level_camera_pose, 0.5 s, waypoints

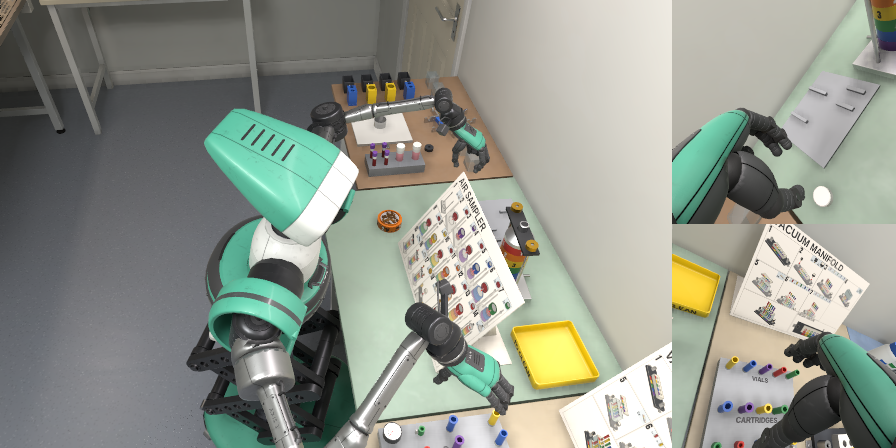R 266 940 481, 0 100 0, 97 0 -25, 96, tips 15 -12 123, 21 106 124, 4 106 125, -13 107 122, -28 104 102. L 407 1042 1246, -1 100 0, -95 -1 30, 43, tips 15 -18 124, 23 -76 125, 6 -75 125, -10 -40 66, -22 -39 59. Base. Camera 1188, 1 72 69, 100 -2 0
R566735370500600500597500475096t500500500i500500500m500500500r500500500l500500500 L602761561499600500405499530043t500500500i500500500m500500500r500500500l500500500 B500500500

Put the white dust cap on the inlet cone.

L600785567500600500403500523043t500501500
